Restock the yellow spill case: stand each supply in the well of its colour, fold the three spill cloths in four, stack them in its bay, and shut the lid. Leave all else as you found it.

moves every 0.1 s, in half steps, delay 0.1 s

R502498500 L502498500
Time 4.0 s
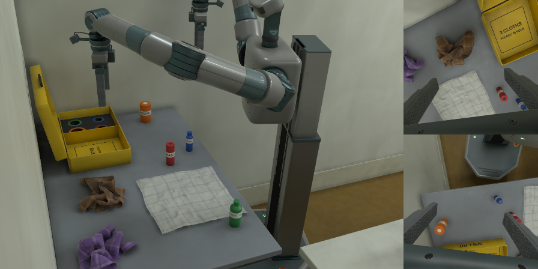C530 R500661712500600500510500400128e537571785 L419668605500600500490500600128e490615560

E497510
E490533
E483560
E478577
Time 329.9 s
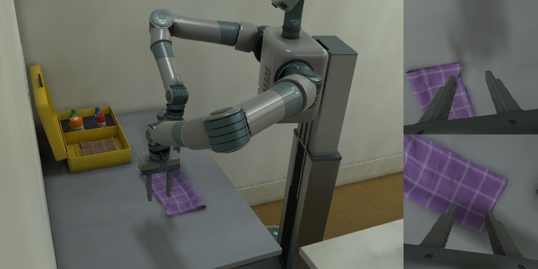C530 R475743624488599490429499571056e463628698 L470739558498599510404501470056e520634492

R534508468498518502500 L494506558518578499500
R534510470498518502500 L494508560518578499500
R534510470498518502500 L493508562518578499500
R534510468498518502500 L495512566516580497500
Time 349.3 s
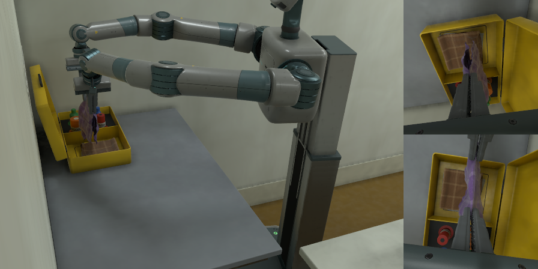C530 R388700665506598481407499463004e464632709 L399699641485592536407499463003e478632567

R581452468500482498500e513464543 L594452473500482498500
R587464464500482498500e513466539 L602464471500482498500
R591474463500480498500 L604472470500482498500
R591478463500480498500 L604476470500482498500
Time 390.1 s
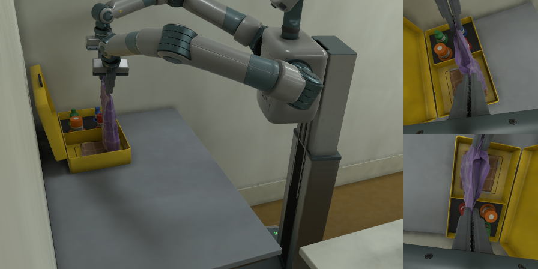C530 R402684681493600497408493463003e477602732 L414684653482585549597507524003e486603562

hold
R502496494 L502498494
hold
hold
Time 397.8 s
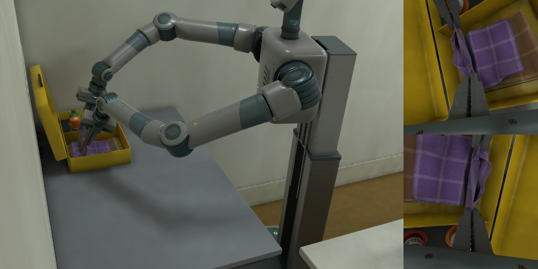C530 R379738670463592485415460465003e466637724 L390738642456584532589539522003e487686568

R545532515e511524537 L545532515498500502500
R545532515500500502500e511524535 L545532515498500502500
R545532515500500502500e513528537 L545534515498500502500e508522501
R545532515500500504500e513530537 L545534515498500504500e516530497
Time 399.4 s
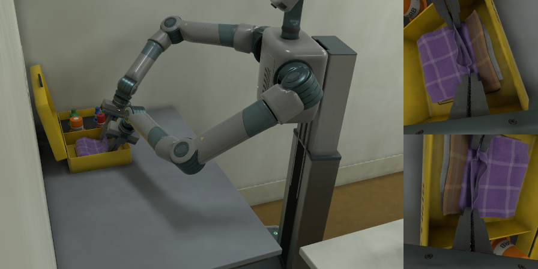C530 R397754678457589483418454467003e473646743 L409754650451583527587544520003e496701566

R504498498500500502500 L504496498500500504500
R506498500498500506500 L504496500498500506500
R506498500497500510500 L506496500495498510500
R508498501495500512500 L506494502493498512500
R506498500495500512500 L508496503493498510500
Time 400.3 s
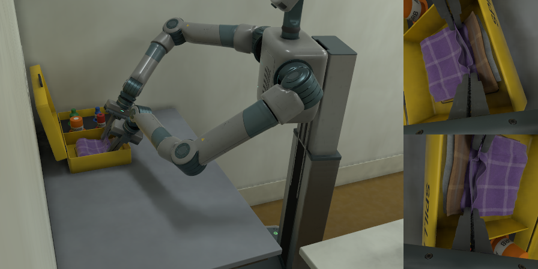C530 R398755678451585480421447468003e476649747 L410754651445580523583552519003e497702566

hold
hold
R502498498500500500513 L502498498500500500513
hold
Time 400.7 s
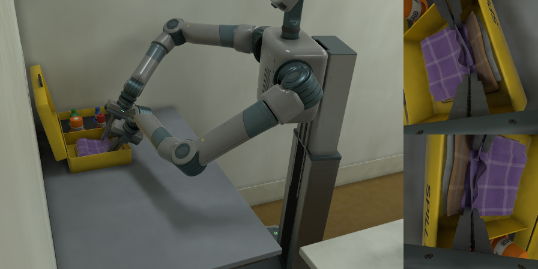C530 R398754678450584480422446468003e476650748 L409754650445580523583552519005e497702566

hold
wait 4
R506496500502500494500 L506498500500500496500
R510496503505500488500e491492485 L510496503503498488500
R514494503509500483500e488486477 L516494505507498482500
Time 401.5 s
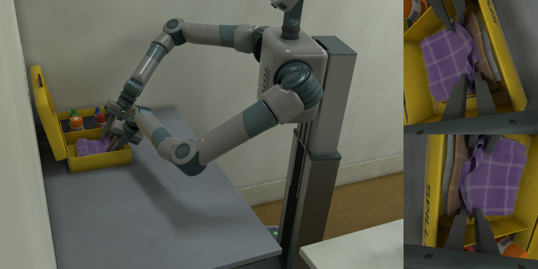C530 R398755678451585480421447468016e476650748 L410754650445581523584551519016e497702566

R518496505510500477500e488488477 L518494505510500477500
R520494505512500475500e482484467 L520492505510500475500
R522494506512500473500 L522494506510500473500
R520490503512500473500 L520490505510500473500
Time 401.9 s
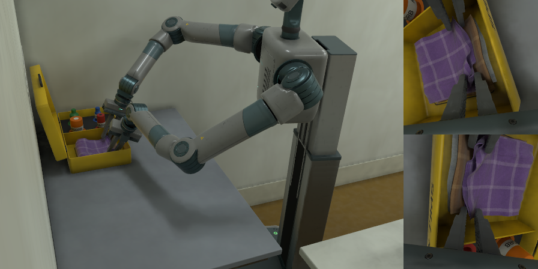C530 R400754679461591485416458466016e474647745 L412754651455585526589540521016e495701567

R520488505510500473500 L520488507510500473500
R518478501510500475500 L516478505508500475500
R514464501508500478500 L512466503506498478500
R508454499507500482500 L506454500501498482500
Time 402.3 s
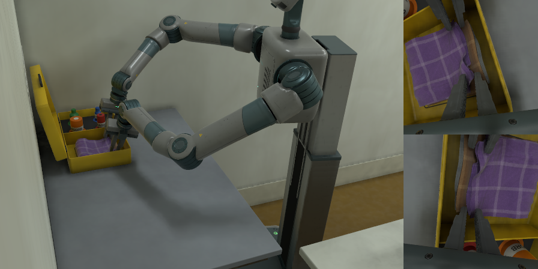C530 R403753680476597490411474464016e472644740 L415752653469590531594525523016e494698569

R504446498505500486500 L504446498501498484500
R500444498505500488500 L502442498499500486500
R498442498505500490500 L500442496497500490500
R498442498 L498444496493500491500
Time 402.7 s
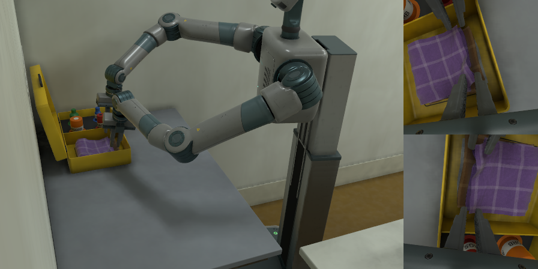C530 R404745680485599493409483463016e471640737 L415744653477592532596515524016e490692571

R498442498502500494500 L496442496490498493500
R498442496502500496500 L496442498490498493500
R496442496502500496500 L496442498490498493500
R498452496e495476484 L498452496492498493500
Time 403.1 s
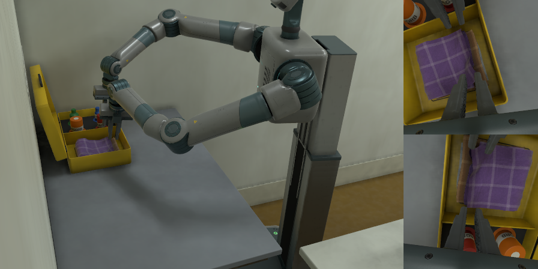C530 R403736680488599495408487463016e470636736 L414735652481594527596512524016e486685574

R500462498 L498462496492500495500
R500476498 L500478496496500498500
L502488498
hold
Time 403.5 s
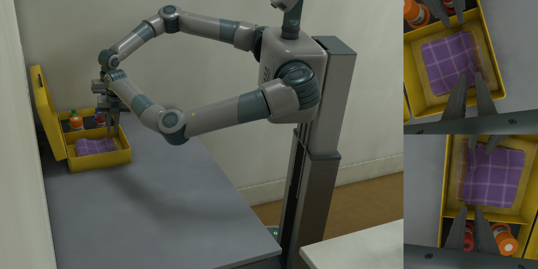C530 R402729680489599496408489462016e470632736 L414729652484596523597510524016e484679577

hold
hold
B501504500
B502517499
B504532499
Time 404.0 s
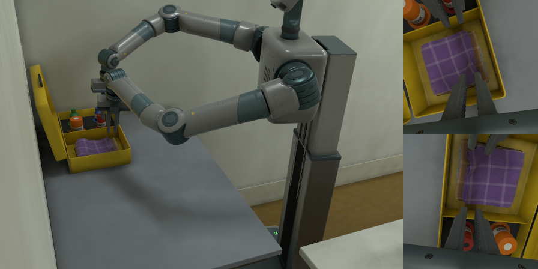C530 R402729680489599496408489462016e470632735 L413728652484596523596510524016e484679577

B505540499
B505536500
B503523501
hold
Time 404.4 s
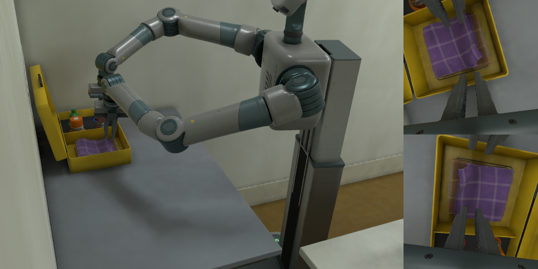C530 R402729664489599496408489463016e470631721 L413728636484596524597510524016e484679562

hold
R503500514498500500500
hold
R503496488
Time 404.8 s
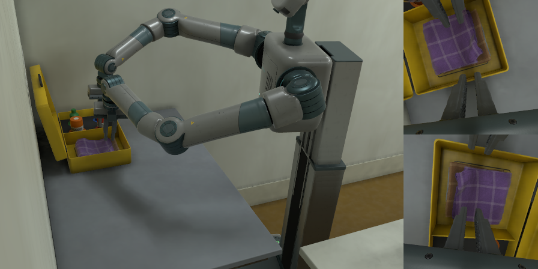C530 R402729665489599496408488463016e471632720 L414728637484596523597510524016e484679561

hold
hold
hold
hold
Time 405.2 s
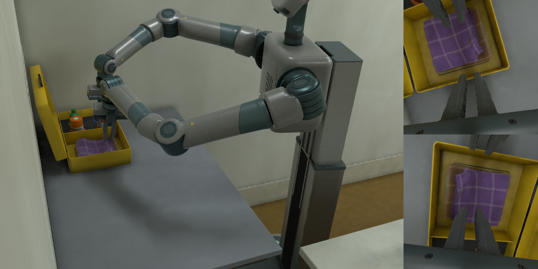C530 R402729663490599496408489462016e470632719 L413728635484596523596510524016e484679560

hold
hold
hold
R502482500496508498540 L509488489502500498500
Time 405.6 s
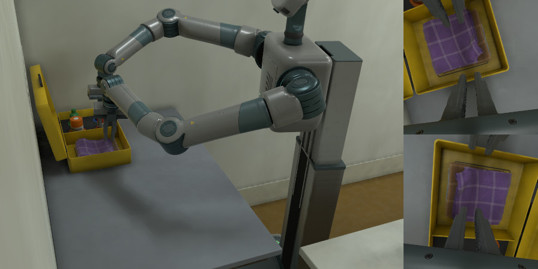C530 R402729664490599496408489463016e470632719 L413728636484596523597510524016e484679561

R500468506492516495540 L517478481504500496500
R497448510488528495540 L526466468506500496500
R497438510486534493540 L531460460508500495500
R497432510484538493540 L533458454511500493500
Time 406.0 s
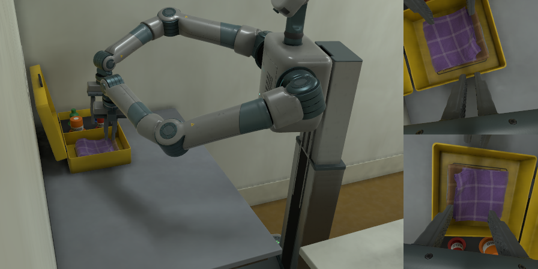C530 R402725665491599493405489470068e471630721 L415726634486596525597508524016e484679557

R495430510483538491526 L535458454511500493500
R493428510483538491500 L536460452511500493500
R493430512483538491500 L538464451509500493500
R491428511483538491500 L538468449510500495500
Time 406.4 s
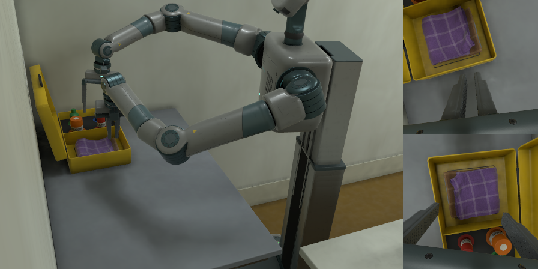C530 R401714666493599486401492492122e473627725 L420719626489595530597504525016e485680547

R487428509482538493500 L538472447512500499500
R483430509484538493500 L538478445514500501500
R479434509484538497500e506482504 L538482445516500503500
R475438506482538503500e509482513 L538486445516502503500
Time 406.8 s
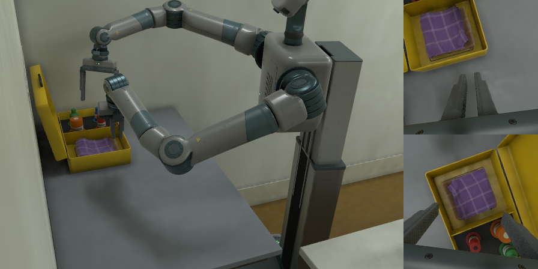C530 R398703668494597477401497514122e475624728 L426715618490593536597501525016e488683536

R471444506481538509500 L538486445516502503500
R470446506481536511500 L538488445514502503500
R468446506483536513500 L538488445514500503500
R464446505483536513500 L538488443514500503500
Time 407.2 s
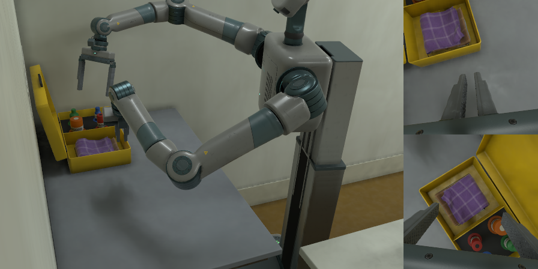C530 R393694670486594470407498536122e478621732 L432713609488589544597501525016e495688524

R462448503483538513500 L538488443516500503500
R460448505483538513500 L538488443516500501500
R460446503481538513500 L538488445514500503500
R460448505481536513500 L538488445514500503500
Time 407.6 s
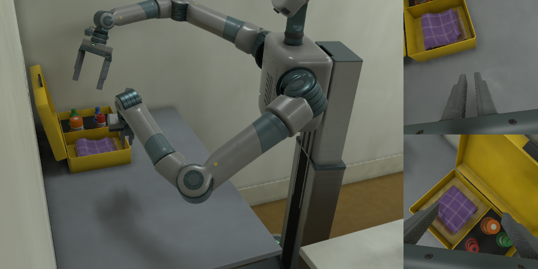C530 R387685671472590465417496555122e481618735 L438711600486585552597501525016e503692513

R460450505481536513500 L538488445514500503500
R460452505483536513500 L532488452512500503500
R458456503483538513500 L525492464510502501500
R454462499483536513500 L516494479
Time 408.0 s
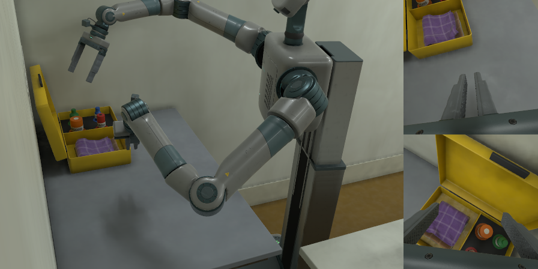C530 R380677672459584463430497572122e483616737 L444709591484580558597500525016e512695503

R448466496485536515500e491484479
R429472487487532513500e475488454 L502498498500500500500
R412478476491528513500
R398490467493526512500 L502498498
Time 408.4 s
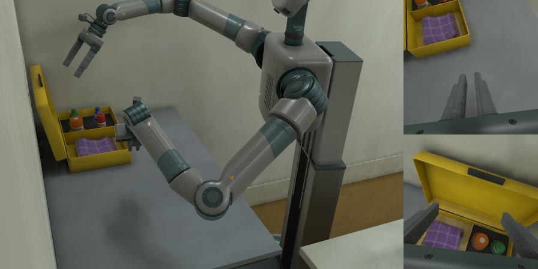C530 R371672671446577466447500585122e482613735 L445709588485579560597500524016e514696501

R399500461495524512500
R414504464497520510500
R436504471497514508500
R463500483
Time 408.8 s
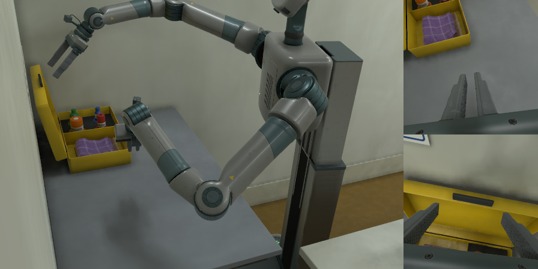C530 R354672666438573471459500591122e474615721 L445709588485579560597500525016e514695501

R484498493500504504500
hold
hold
hold
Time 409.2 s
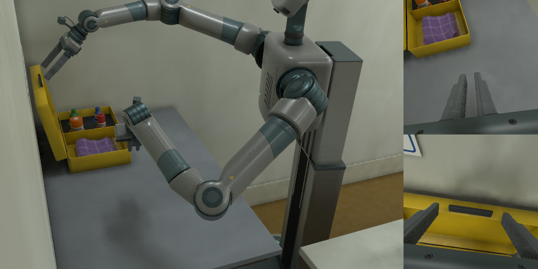C530 R349672664435571473462500593122e472617716 L445709588485579560597500525016e514695500

hold
R498504498
R494512496
R488520493
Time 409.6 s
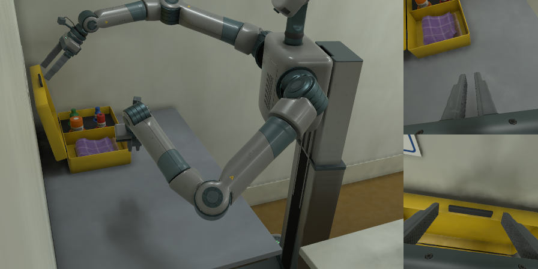C530 R348672663435571474462500593122e472617716 L445709588485579560597500525016e514695501

R482526493
R480528493
R481526491
R486522493 L502498500
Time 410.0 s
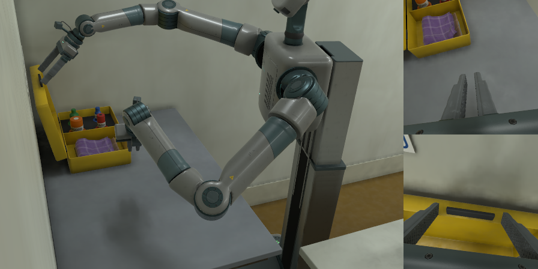C530 R345677662435571473462500592122e469621712 L445709588485579560597500525016e514695501

R490514493
R496508498
hold
hold
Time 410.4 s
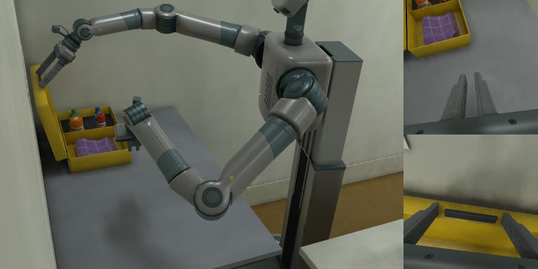C530 R343680661435571473462500593122e468624708 L445709588485579560597500525016e514695501

R504498500
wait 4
R506496500
hold
hold
hold
R504498500500500500495
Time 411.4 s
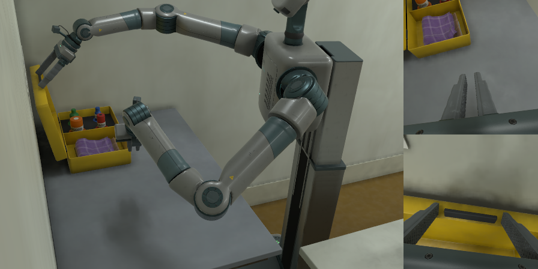C530 R343680661435571473462500593122e468624708 L445709588485579560597500525016e514695501

hold
R504498498500500500495
hold
R504496498500500500495
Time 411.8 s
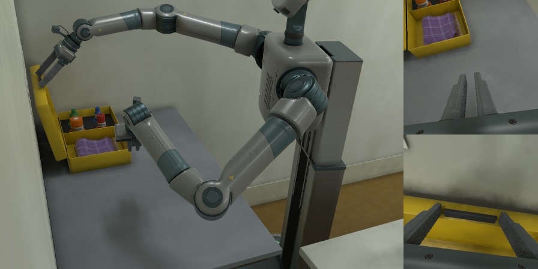C530 R343680661435571473462500593113e468625708 L445709588485579560597500525016e514695501

hold
R506496500500500502495
R506498500
R506498502500500500495
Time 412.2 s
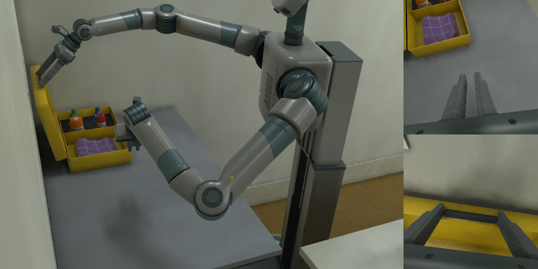C530 R343680661435571473462500593103e468624708 L445709588485579560597500525016e514695501

hold
R504498500500500500495
hold
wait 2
R512496503
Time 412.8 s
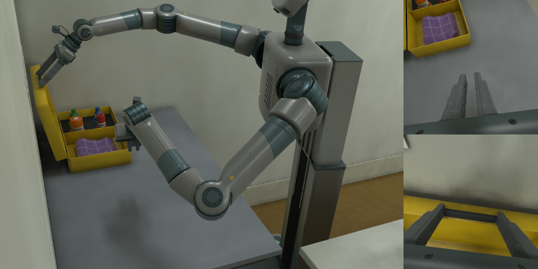C530 R343680661435571474462500593100e468624709 L445709588485579560597500525016e514695501

R522494508
R533492510
R543490515
R547490517
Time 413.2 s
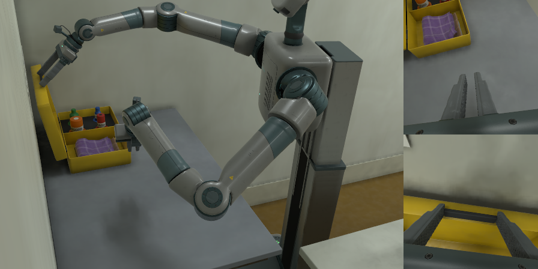C530 R345679662434570474463500593100e469623712 L445709588485579560597500525016e514695501

R547492517500498500500
R547494517
R547494517
R547496517e520484533
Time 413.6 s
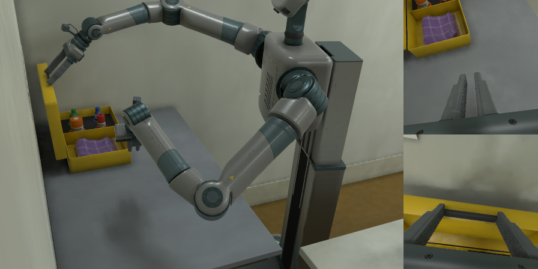C530 R351678665433570474463500593100e473618720 L445709588485579560597500525016e514695501

R545496517e518486529
R539498513500498500500e514486523
R531498510
hold
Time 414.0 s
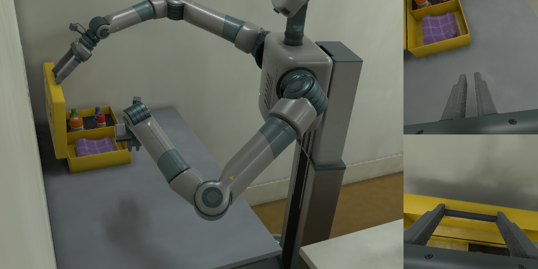C530 R358678668433570473463500593100e477614727 L445709588485579560597500525016e514695501

hold
R508496501
hold
R506496500
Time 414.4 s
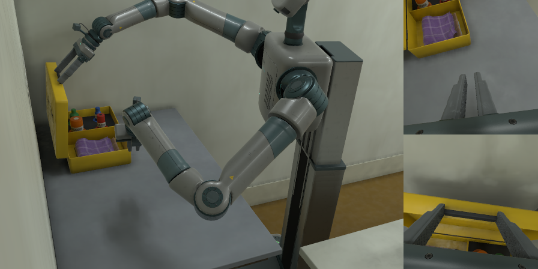C530 R360678668433569473463500593100e478613728 L445709588485579560597500525016e514695501

hold
R512498503
R524498508
R541502515500500502500
R555506522498500502500e527506548
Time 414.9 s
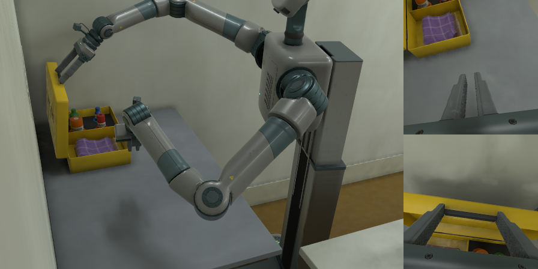C530 R361678669433569473462500593100e479613729 L445709588485579560597500525016e514695501

R564508525498500504500e534514561
R566512527498500506500e535528567
R566516525498498506500e537538569
R566518525498498506500e537544567
